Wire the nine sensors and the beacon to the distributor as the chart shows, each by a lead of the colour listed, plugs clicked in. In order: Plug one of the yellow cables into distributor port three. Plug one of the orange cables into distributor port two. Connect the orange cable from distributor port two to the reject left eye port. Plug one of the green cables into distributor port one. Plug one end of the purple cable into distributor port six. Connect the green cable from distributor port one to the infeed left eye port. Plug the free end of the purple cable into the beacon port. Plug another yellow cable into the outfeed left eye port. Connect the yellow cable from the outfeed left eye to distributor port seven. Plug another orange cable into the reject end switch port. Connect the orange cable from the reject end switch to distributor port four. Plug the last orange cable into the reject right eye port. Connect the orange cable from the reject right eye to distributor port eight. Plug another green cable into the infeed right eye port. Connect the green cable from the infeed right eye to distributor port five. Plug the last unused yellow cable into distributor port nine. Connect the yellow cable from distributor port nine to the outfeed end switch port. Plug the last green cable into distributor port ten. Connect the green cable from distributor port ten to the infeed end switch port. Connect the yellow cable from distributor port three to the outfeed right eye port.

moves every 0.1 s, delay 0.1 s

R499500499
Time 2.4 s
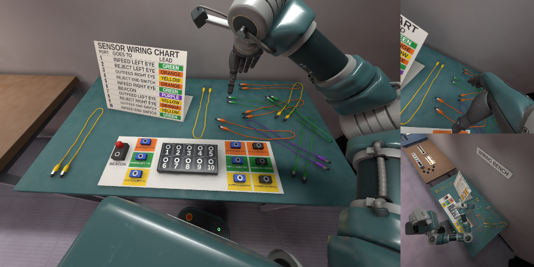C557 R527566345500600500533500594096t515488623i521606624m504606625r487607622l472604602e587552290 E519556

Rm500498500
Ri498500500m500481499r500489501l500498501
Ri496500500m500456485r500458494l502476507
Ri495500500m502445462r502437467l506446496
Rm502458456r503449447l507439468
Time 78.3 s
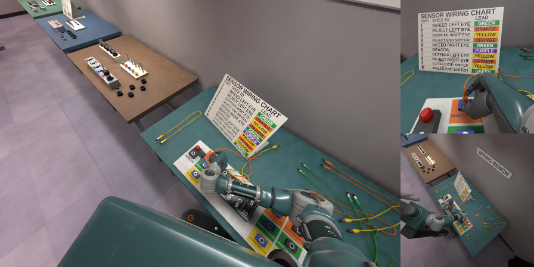C557 R518670326476578558589494545009t514531624i515564626m507545563r490542557l477542552e581618257 E519556

R499501499t501499500m499499507r500497505l501498505
Ri500499500m500500503r500498506l500500503
Rm500500506l500500503
Rr500501503l500500502
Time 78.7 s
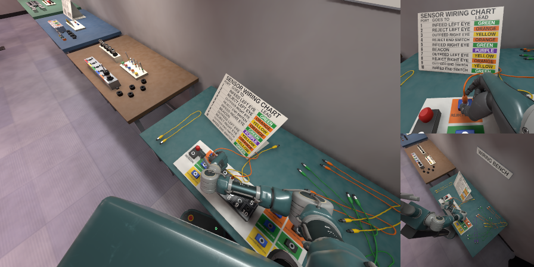C557 R518670326476578558589494545011t515529624i515567625m506543569r490540563l478540557e581618257 E519556

Rr500500502
Rm500500502
Rl501500501 E493501
E472503
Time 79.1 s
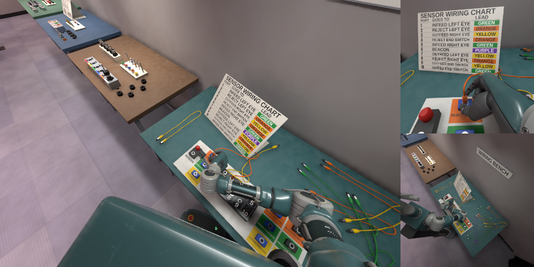C557 R518670326476578558589494545011t515528624i515566625m506543574r490540566l478540558e581618257 E519556

Rl501499501 E441507
E408511
E380514
E363516
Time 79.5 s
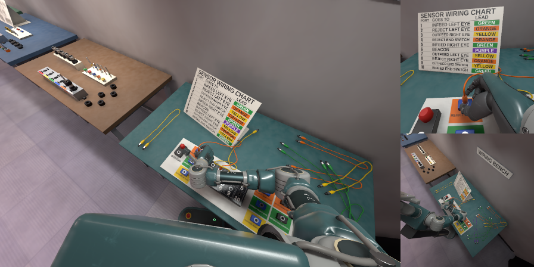C558 R492669328461578549574494567011t515528624i515566625m506543574r490540566l479539560e571617278 E504558

E357517
E365516
E385513
R500500499 E415510
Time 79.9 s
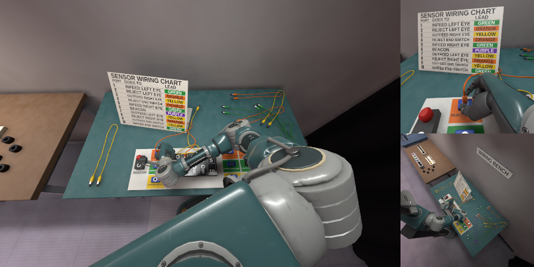C563 R440668308440578519523494597011t515528624i515566625m506543574r490540566l479539560e533616312 E469562

E451506
hold
hold
hold
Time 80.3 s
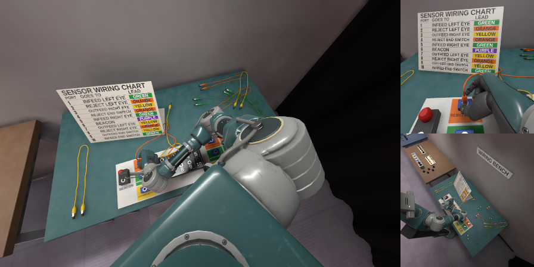C564 R424668293437578505500494600011t515528624i515566625m506543574r490540566l479539560e515616318 E456564

hold
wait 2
R507485499499499499500
R516469500497498496500e511487517
R524456502493495491500e516477527
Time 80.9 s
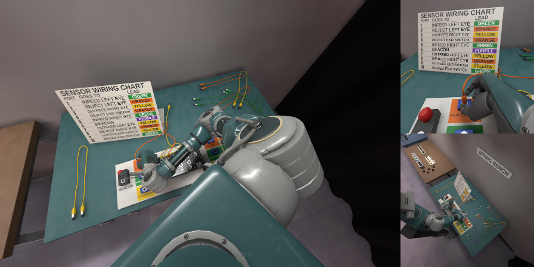C564 R426666293438578504499495600011t515528624i515566625m506543574r490540566l479539560e516615319 E456564

R529452505488493486500e519470531
R531454508484493482500e520466531
R531459509482494479500e518465527
R531465509481496478500e518466524
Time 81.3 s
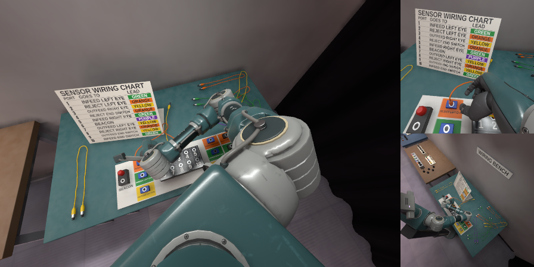C564 R438646295454588485492512599011t515528624i515566625m506543574r490540566l479539560e523603331 E456564

R531470509480497479500
R532474510479500479500
R534477512479503479500
R536481512479506480500
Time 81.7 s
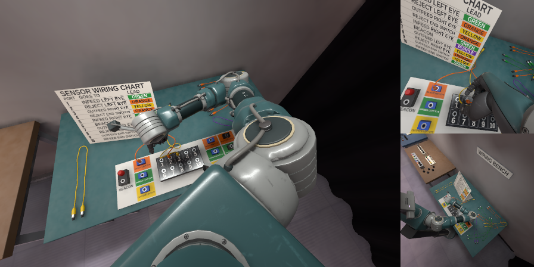C564 R453633299483589458498543590011t515529624i515566625m506543574r490540566l479539560e531590339 E456564

R540484513479509480500
R546488514481512481500
R552492516484515482500
R558497516487517483500
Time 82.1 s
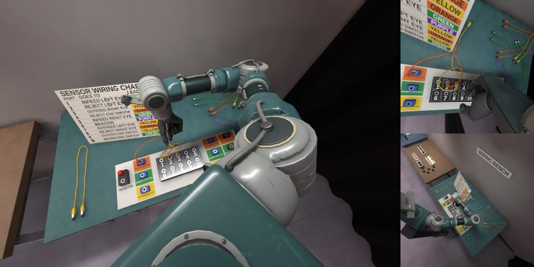C564 R471626304499575434524564573011t515529624i515566625m506543574r490540566l479539560e544582341 E456564

R561502516491519484500
R562507515495519485500
R561511514499518486500
R561514512502517486500
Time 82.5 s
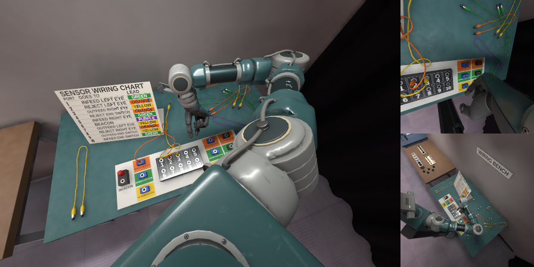C564 R497626311495565424557564552011t515529624i515566625m506543574r490540566l479539560e567571336 E456564

R560517511503517486500
R559519510503517486500
R559521509503517485500
R559522507503517484500
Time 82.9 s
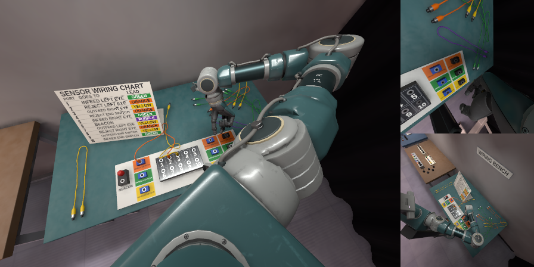C564 R523634317489569428580549535011t515529624i515566625m506543574r490540566l479539560e583557327 E456564

R558523505501517483500
R557525504498518482500
R556527503496518482500
R554531501494518484500
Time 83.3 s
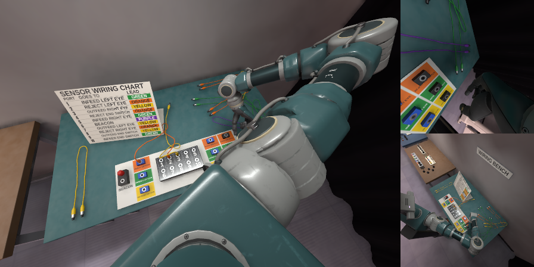C564 R549644320488572431596526511011t515529624i515566625m506543574r490540566l479539560e587549323 E456564

R549533499493517486500
R539534498493513489500
R527534498494509492500
R515530498496505496500
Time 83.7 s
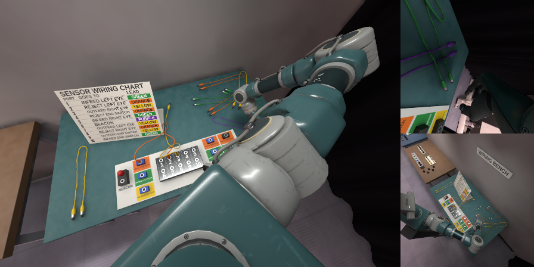C564 R570658320485567427599505485011t515529624i515566625m506543574r490540566l479539560e585556325 E456564

R507523498498503498500
R502512498500501499500
hold
R500500499
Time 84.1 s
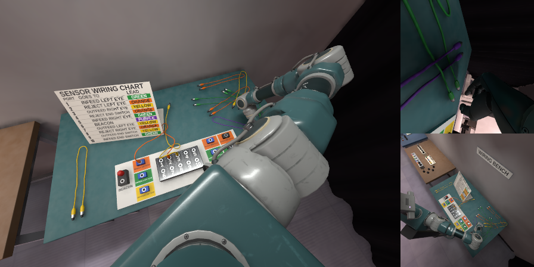C564 R574668319484564425598500479011t515529624i515566625m506543574r490540566l479539560e582565326 E456564

hold
R499501499
R499512502500500497500e491515504
R499523504499499494500e484527506
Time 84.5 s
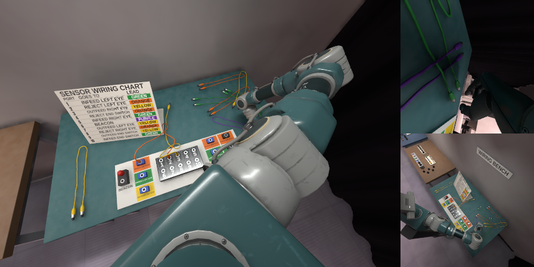C564 R575669319484565425598500479011t515529624i515566625m506543574r490540566l479539560e582565326 E456564

R498524504499499495500
R498519501
R500510499
hold
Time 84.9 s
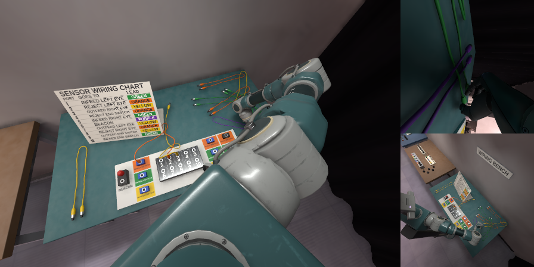C564 R575678321489564424598494480011t514529624i515566625m506543574r490540566l479539560e577575327 E456564

R500501498
Rt503505499i500496499m500500499r500500499l500500499
Rt503509498i501492498m500500497r500500497l500500497
Rt504512497i502489497
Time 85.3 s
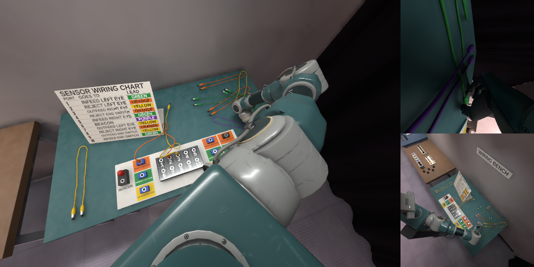C564 R575678321489564424598494480010t512529624i515565625m506543574r490540566l479539559e577576328 E456564

Ri502489497m500500497r500500497l501500497
Rt503506499m500500497r500500497l501501497
Rm500500497r500500497
Rt502506499i501491498m500500497r500500497l500500498
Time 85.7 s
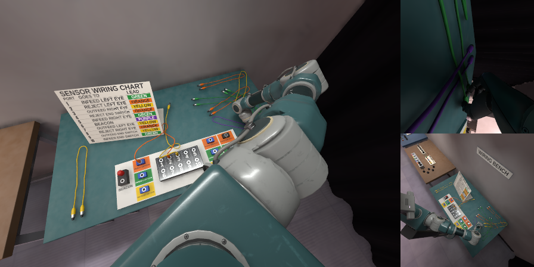C564 R575678321489564424598493480001t513536622i516562624m507543570r490540562l479539556e576576328 E456564

Rt502506498m500500497r500500497l500500498
Rt503509497i502487496m500500497
Rt504518493i504480492m500500497r500501498
R498499499t504520492i504478491l500501499
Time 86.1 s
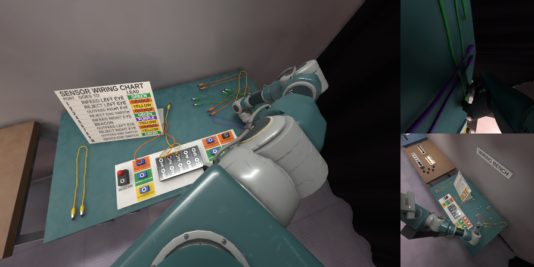C564 R575678321489564424598493480001t513536623i516561625m507543566r491540559l479540553e576576328 E456564

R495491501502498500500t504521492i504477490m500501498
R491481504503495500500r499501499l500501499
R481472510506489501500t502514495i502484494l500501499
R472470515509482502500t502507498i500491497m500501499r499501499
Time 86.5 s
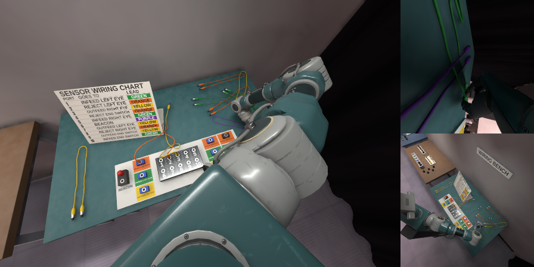C564 R573674322492566425598494483000t514537623i518560624m507544564r490541557l479541552e578573328 E456564

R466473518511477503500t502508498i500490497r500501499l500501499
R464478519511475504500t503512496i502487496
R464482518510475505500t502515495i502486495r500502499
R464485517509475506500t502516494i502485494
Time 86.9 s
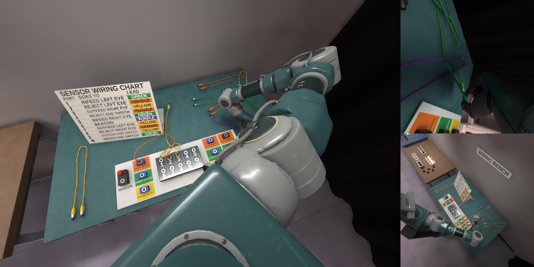C564 R560663331511577437599498515000t515537623i516558624m507545563r490542556l478542551e579566329 E456564

R465487516508475507500t502519492i503482492
R466487515507474508500t502516494i503485494
R467488513506474509500t501513495i502487495
R468489512505474509500t502510496i501490496
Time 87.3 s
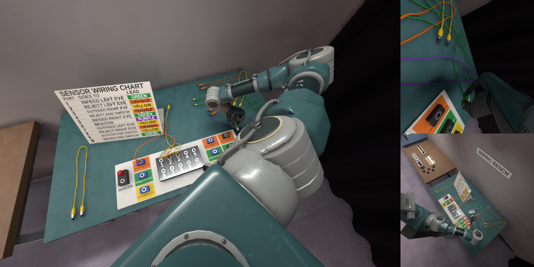C564 R546658339524585453586504552000t514538623i517558624m507545563r490543556l478542551e577567330 E456564

R468490512504474509500t502506498i500494498
R468491511503474509500
R469491510502474509500t501506498
R469491508501474508500t501508498i501491498
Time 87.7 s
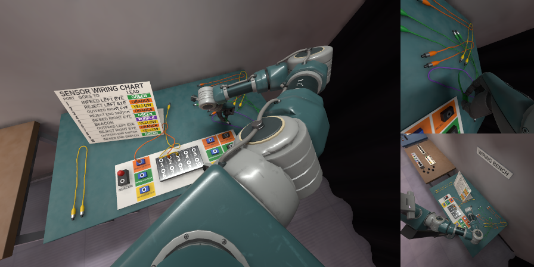C564 R532654346527591469558510581000t515537623i516559624m507545563r490543556l478542551e576567331 E456564

R470491507500473508500t500511497i501488496
R470492506499473507500t500509498i501490497
R471492504499473506500t500511497i502488496
R471492502499473506500t501509497i502491497
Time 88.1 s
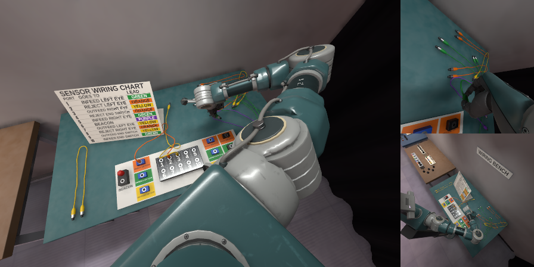C564 R518650350527594479520515597000t515537623i516559625m507545563r490543556l478542551e576566331 E456564

R472492500498473505500t500508497
R472492498498473504500t501511496i502488496e501494501
R472492496498473504500t501508497i501490497e499493502
R473492494498472503500t501509497i501490496
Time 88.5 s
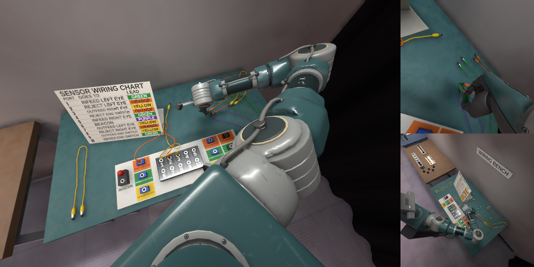C564 R506647352527595488478519596000t514538623i517559625m507545563r490543556l478542551e575565332 E456564

R474493492498472502500t502512496i502487495
R474493490499473502500t501510496i501489496
R474493487499473502500t501508497i501492497
R475493485499472502500
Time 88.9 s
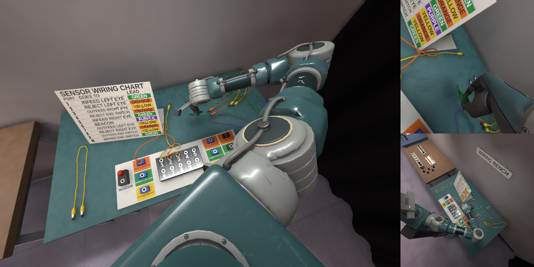C564 R494645349528596497440520577000t514537623i516558625m507545563r490543556l478542551e574565333 E456564

R476493484499472501500
R477493482500473501500
R477494480499473502500
R478494478499472502500
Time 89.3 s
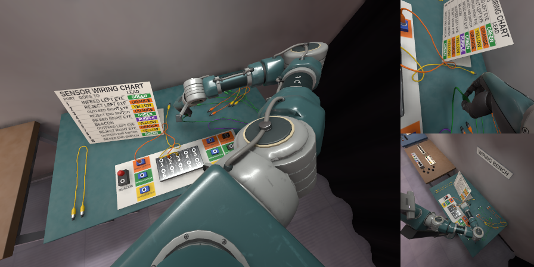C564 R483642343525596507413520546000t514537623i516559624m507545563r490543556l478542551e571566334 E456564

R478494477498472503500
R479495476497472503500t502512496i502488496
R479496474497473502500t502511497i502490497
R479495473496473502500t502513496i502487496
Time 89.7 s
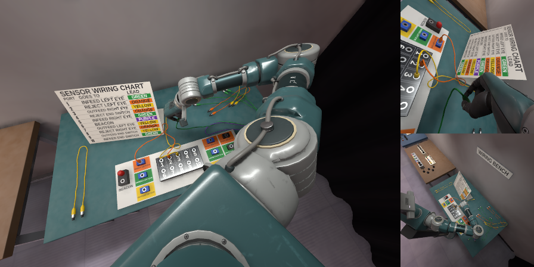C564 R473640334517598513402517505000t514537623i516559625m507545563r490543556l478542551e567568336 E456564

R480496473494473501500t502511496i502488496
R480496474492474500500t502513495i502486495e478504509
R480497473490474499500t503516494i503483493e473505510
R480498473489474498500t504519493i503481492
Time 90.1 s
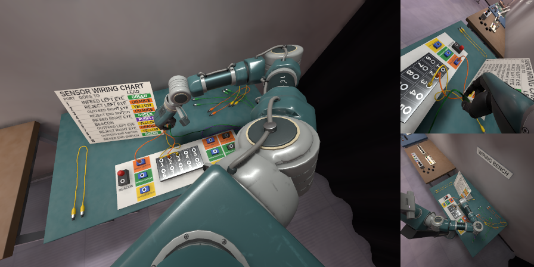C564 R464638323511599510408514464001t513536623i516560625m507545563r490543556l478542551e559571340 E456564

R480499473488475496500t504521492i503478491
R480500473487477493500t504520492i502480492
R481502474486478491500t504516494i501484494
R481503474486478489500t506519493i501481492
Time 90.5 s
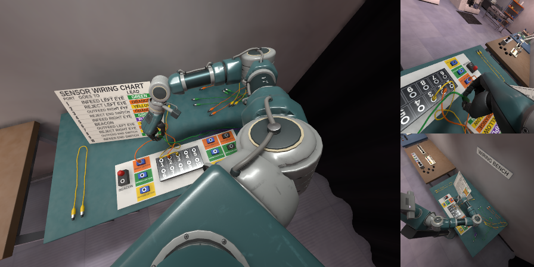C564 R455638311516599496428509431001t512537623i519559625m507545563r490543556l478542551e542576343 E456564

R481505474487479487500t506521492i501479491
R481508475488480485500t507524490i502476489
R482512476490482484500
R484515477491484483500
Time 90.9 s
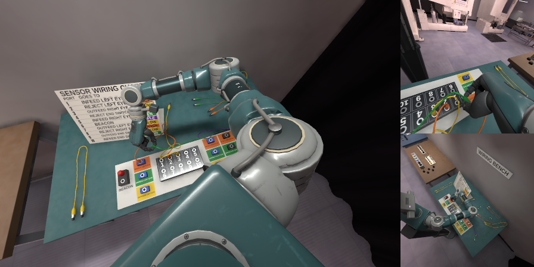C564 R448640300538591485456504410001t512536623i516559625m507545563r490543556l478542551e517583341 E456564

R487520479493486484500i504477490
R489525483495489487500
R493525489497493492500e468511478
R497522494499496496500e481507485
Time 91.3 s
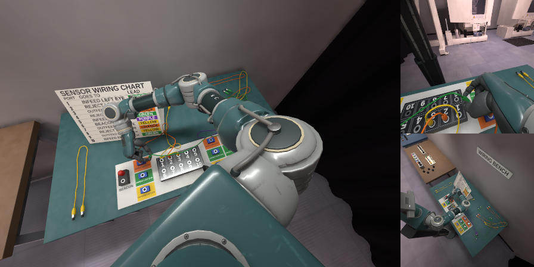C564 R443648292561578485476500403000t513537623i520559625m507545563r490543556l478542551e494590331 E456564

R500512497t507523490i499476489
R501504498t508520492i498479491
Rt508512496i497487495
Rt509509497i500490496
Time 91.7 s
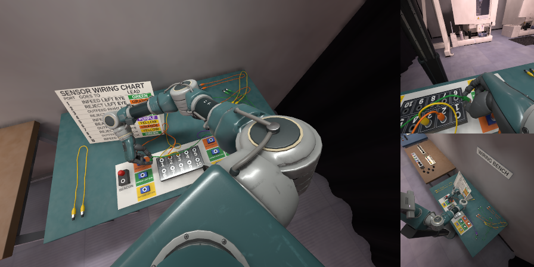C564 R443654291564576487480500402000t511537623i518560625m507545563r490543556l478542551e490592328 E456564

Ri501491497
Rt502511497
R499499499
hold
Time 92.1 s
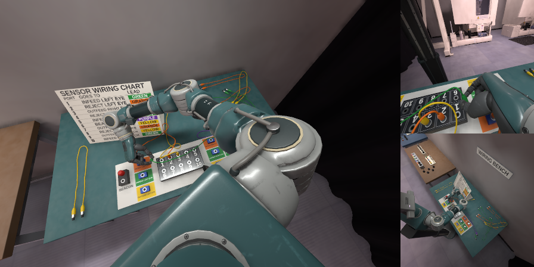C564 R443654291564576487480500402002t518536624i515561625m507545563r490543556l478542551e490592328 E456564

R499499498t499510496i502489496
hold
hold
hold
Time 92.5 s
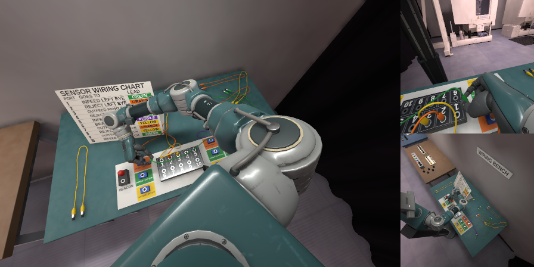C564 R442654291564576487480500402002t517536624i516561625m507545563r490543556l478542551e489592327 E456564

hold
hold
hold
hold
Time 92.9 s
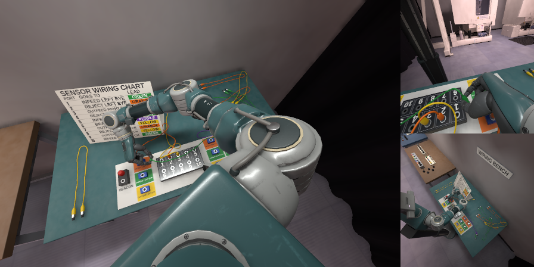C564 R442654291564576487480500402002t516536623i516560625m507545563r490543556l478542551e489592327 E456564

Rt500511497
hold
hold
hold
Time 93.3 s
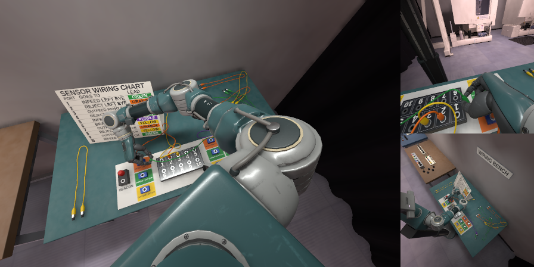C564 R442654291564576487480500402002t515536624i516560625m507545563r490543556l478542551e489592327 E456564

hold
hold
R508501502499500497500
R517503505499500494500
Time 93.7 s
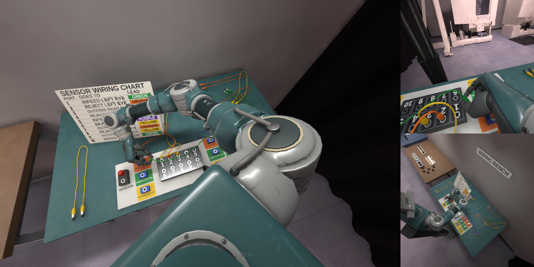C564 R442654291564576487480500402002t514536624i516560625m507545563r490543556l478542551e489592327 E456564

R521504506499500493500
R519504505499500494500
R514507503499500496500
R509510501
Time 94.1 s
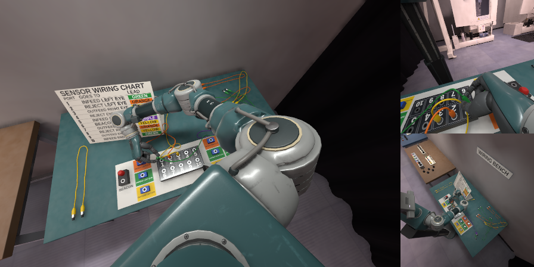C564 R450655294570570485480500402002t514536624i516560625m507545563r490543556l478542551e493593329 E456564

R504510500
R501507499
R500504498t500511496
hold
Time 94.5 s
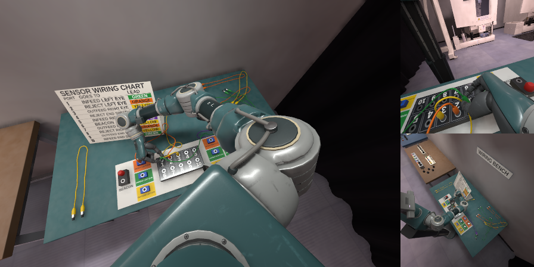C564 R453659295571568485480500402002t514536624i516560625m507545563r490543556l478542551e494595328 E456564

hold
Rt503510497i502489497
hold
R500499499501500500500
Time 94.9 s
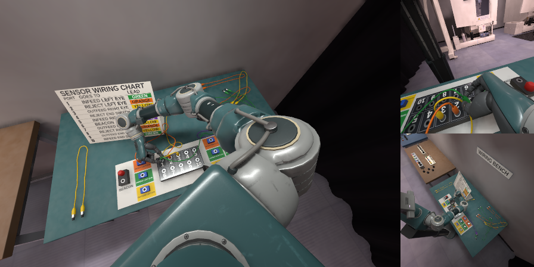C564 R453660295571568485480500402002t513536623i516560625m507545563r490543556l478542551e494596328 E456564

R500500499505496499500
R500501499508492499500
R499502498505494499500
R500503498
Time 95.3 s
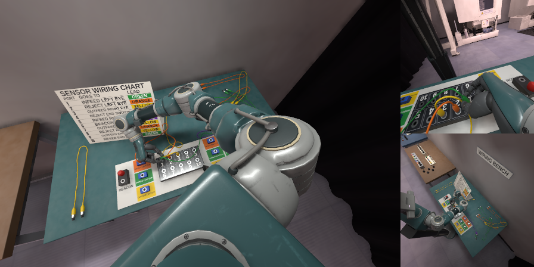C564 R453660295573569494485506401002t514536624i517560625m507545563r490543556l478542551e492594327 E456564

R501503499
R501502499
R500502499
hold
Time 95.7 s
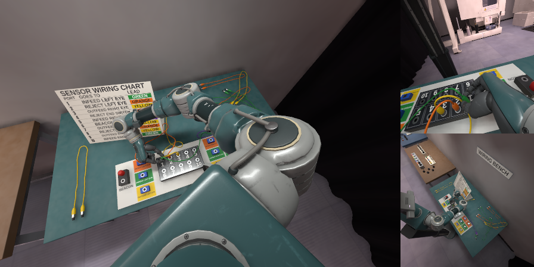C564 R453661295573568495487507401002t514536624i517560625m507545563r490543556l478542551e491595326 E456564

R500501498
hold
hold
Rt502513496i502486495
